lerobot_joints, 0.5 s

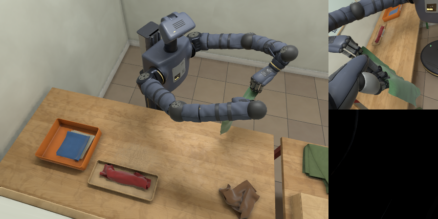R joints 113 20 -88 48 140 -114 -86, 540 -128 368, 1 0 -100, -67 75 -1, 0, tips 15 43 126, 20 53 126, 4 52 127, -13 48 122, -28 49 109. L joints 107 22 -72 59 127 -103 -60, 540 81 366, 1 0 -100, 38 92 1, 0, tips 15 -35 126, 23 -49 125, 3 -50 127, -12 -45 120, -28 -49 109. Torso joints 617. Base. Camera 627 -724 1219, -35 40 -85, 76 64 -1
{"right_j1.pos": 113.4, "right_j2.pos": 20.3, "right_j3.pos": -87.8, "right_j4.pos": 47.8, "right_j5.pos": 139.9, "right_j6.pos": -114.3, "right_j7.pos": -85.7, "right_grip.pos": 0, "right_thumb_x.pos": 14.6, "right_thumb_y.pos": 42.6, "right_thumb_z.pos": 125.6, "right_index_x.pos": 20.5, "right_index_y.pos": 52.8, "right_index_z.pos": 126.3, "right_middle_x.pos": 3.7, "right_middle_y.pos": 51.6, "right_middle_z.pos": 126.5, "right_ring_x.pos": -12.7, "right_ring_y.pos": 47.5, "right_ring_z.pos": 122.0, "right_little_x.pos": -28.1, "right_little_y.pos": 48.6, "right_little_z.pos": 109.1, "left_j1.pos": 106.7, "left_j2.pos": 21.7, "left_j3.pos": -71.7, "left_j4.pos": 58.6, "left_j5.pos": 126.6, "left_j6.pos": -103.1, "left_j7.pos": -59.9, "left_grip.pos": 0, "left_thumb_x.pos": 15.1, "left_thumb_y.pos": -35.4, "left_thumb_z.pos": 125.6, "left_index_x.pos": 23.0, "left_index_y.pos": -49.4, "left_index_z.pos": 125.5, "left_middle_x.pos": 2.8, "left_middle_y.pos": -49.9, "left_middle_z.pos": 127.1, "left_ring_x.pos": -12.3, "left_ring_y.pos": -45.1, "left_ring_z.pos": 120.4, "left_little_x.pos": -27.8, "left_little_y.pos": -48.7, "left_little_z.pos": 109.3, "t1.pos": 616.7, "forward.pos": 0.0, "left.pos": 0.0, "turn_left.pos": 0.0}

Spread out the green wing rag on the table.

{"right_j1.pos": 114.4, "right_j2.pos": 24.3, "right_j3.pos": -86.6, "right_j4.pos": 57.5, "right_j5.pos": 137.7, "right_j6.pos": -109.8, "right_j7.pos": -85.2, "right_grip.pos": 0, "right_thumb_x.pos": 16.9, "right_thumb_y.pos": 64.0, "right_thumb_z.pos": 117.7, "right_index_x.pos": 20.4, "right_index_y.pos": 40.6, "right_index_z.pos": 122.3, "right_middle_x.pos": 4.2, "right_middle_y.pos": 44.8, "right_middle_z.pos": 123.2, "right_ring_x.pos": -12.7, "right_ring_y.pos": 48.0, "right_ring_z.pos": 121.8, "right_little_x.pos": -28.0, "right_little_y.pos": 49.4, "right_little_z.pos": 109.1, "left_j1.pos": 106.5, "left_j2.pos": 23.9, "left_j3.pos": -70.9, "left_j4.pos": 65.6, "left_j5.pos": 124.7, "left_j6.pos": -102.0, "left_j7.pos": -62.6, "left_grip.pos": 0, "left_thumb_x.pos": 16.7, "left_thumb_y.pos": -54.6, "left_thumb_z.pos": 119.4, "left_index_x.pos": 20.3, "left_index_y.pos": -38.6, "left_index_z.pos": 121.5, "left_middle_x.pos": 4.1, "left_middle_y.pos": -42.7, "left_middle_z.pos": 123.5, "left_ring_x.pos": -12.2, "left_ring_y.pos": -44.8, "left_ring_z.pos": 120.3, "left_little_x.pos": -27.8, "left_little_y.pos": -48.6, "left_little_z.pos": 109.3, "t1.pos": 616.7, "forward.pos": 0.0, "left.pos": 0.0, "turn_left.pos": 0.0}
